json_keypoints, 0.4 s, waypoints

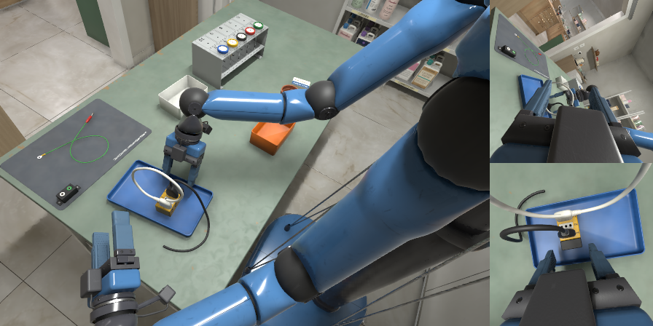R 507 161 866, -4 44 -90, 99 10 0, 66. L 477 401 1040, 71 -71 -2, -41 -43 81, 74. Base. Camera 219 504 1584, 18 -55 -81, -87 -47 13
{"right": {"points": [512.7, 108.1, 973.5, 464.8, 156.8, 866.0, 549.9, 165.6, 866.1]}, "left": {"points": [391.9, 486.3, 1041.8, 457.6, 381.4, 1077.8, 495.8, 421.4, 1001.8]}, "base": [0.0, 0.0, 0.000]}

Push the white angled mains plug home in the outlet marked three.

{"right": {"points": [515.0, 87.0, 1045.3, 466.9, 135.8, 937.9, 552.0, 144.6, 937.9]}, "left": {"points": [391.8, 486.2, 1042.0, 457.6, 381.4, 1077.9, 495.7, 421.3, 1001.9]}, "base": [0.1, 0.0, 0.000]}
